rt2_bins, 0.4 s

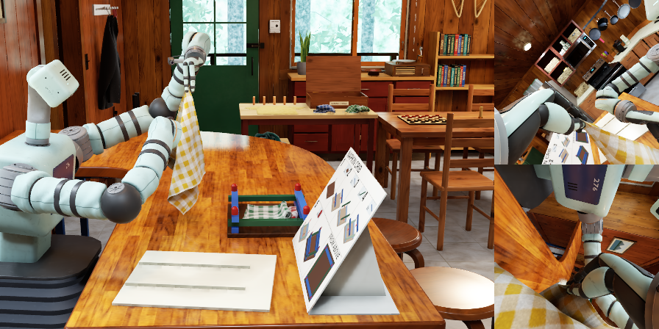R 407 76 1203, 35 74 -58, -87 48 10, 0, tips 12 35 105, 18 41 105, 4 38 105. L 481 68 1399, 2 -46 -89, -3 89 -46, 0, tips 12 -38 104, 18 -41 105, 4 -34 103. Base. Camera 695 -1695 1626, -3 97 -24, 100 3 0

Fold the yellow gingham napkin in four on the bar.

0 120 122 138 116 144 109 255 128 128 128 128 128 128 128 128 128 134 121 122 138 130 128 255 128 128 128 128 128 128 128 128 128 128 128 128
